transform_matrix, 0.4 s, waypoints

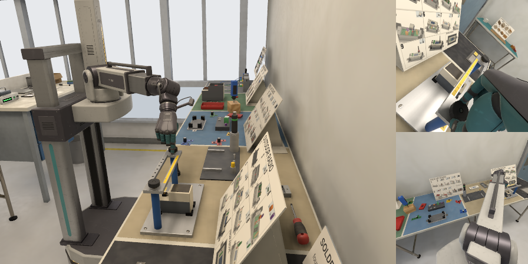R 529 -503 168, 1 1 -100, 11 -99 -1, 8, tips 14 27 122, 15 67 123, 7 32 74, -8 28 68, -16 30 59. Base. Camera 771 -1475 587, -14 93 -34, 99 14 -3
matrix: 0.994 0.108 0.009 0.529 0.108 -0.994 0.012 -0.503 0.010 -0.011 -1.000 0.168; gripper: 0.008; thumb: 0.014 0.027 0.122; index: 0.015 0.067 0.123; middle: 0.007 0.032 0.074; ring: -0.008 0.028 0.068; little: -0.016 0.030 0.059
base: 0.000 0.000 0.000

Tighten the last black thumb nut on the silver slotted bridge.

matrix: 0.692 -0.722 -0.003 0.529 -0.722 -0.692 0.003 -0.504 -0.004 0.001 -1.000 0.168; gripper: 0.000; thumb: 0.019 0.052 0.113; index: 0.019 0.042 0.116; middle: 0.007 0.032 0.071; ring: -0.008 0.028 0.064; little: -0.016 0.031 0.058
